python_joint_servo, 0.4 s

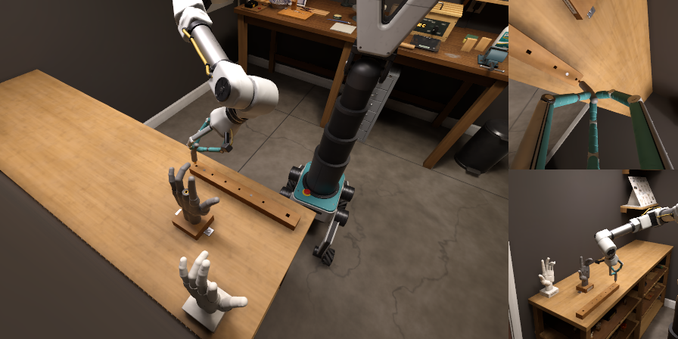R joints 68 54 -90 106 -137 106 -40, 455 -403 132, 8 -65 -76, 3 -76 65, 10, tips 0 -12 199, 10 6 199, -10 5 199. Torso joints 450. Base. Camera 871 -26 653, -60 -25 -76, -43 90 3
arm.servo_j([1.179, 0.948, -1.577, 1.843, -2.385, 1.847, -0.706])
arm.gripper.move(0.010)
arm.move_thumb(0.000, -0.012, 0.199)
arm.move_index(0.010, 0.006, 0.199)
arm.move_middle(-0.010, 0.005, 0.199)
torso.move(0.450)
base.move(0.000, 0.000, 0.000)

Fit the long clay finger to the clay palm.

arm.servo_j([1.207, 0.960, -1.568, 1.858, -2.369, 1.850, -0.752])
arm.gripper.move(0.000)
arm.move_thumb(0.000, 0.001, 0.194)
arm.move_index(-0.008, -0.005, 0.191)
arm.move_middle(0.007, -0.003, 0.192)
